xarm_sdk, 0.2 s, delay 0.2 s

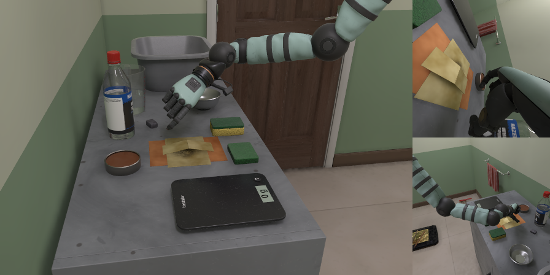R 513 -307 66, 53 -35 -77, 65 75 11, 41, tips 16 8 118, 24 84 119, 5 44 74, -11 40 66, -27 38 59. Base. Camera 880 544 480, -44 -78 -45, -87 49 1
arm.set_servo_cartesian([513.0, -307.3, 65.5, 171.8, 38.7, 134.0])
arm.set_gripper_position(363)
arm.move_thumb(15.5, 8.1, 118.0)
arm.move_index(24.1, 84.1, 118.9)
arm.move_middle(5.0, 43.9, 73.9)
arm.move_ring(-11.3, 40.2, 65.8)
arm.move_little(-27.1, 38.0, 58.9)
base.move(0.0, 0.0, 0.0)

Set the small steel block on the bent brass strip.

arm.set_servo_cartesian([522.3, -380.4, 65.8, 172.1, 38.7, 118.6])
arm.set_gripper_position(359)
arm.move_thumb(15.3, 8.6, 117.9)
arm.move_index(23.9, 84.3, 119.5)
arm.move_middle(5.0, 43.9, 73.3)
arm.move_ring(-11.3, 40.2, 65.9)
arm.move_little(-27.1, 38.0, 59.0)
base.move(0.0, 0.1, 0.0)
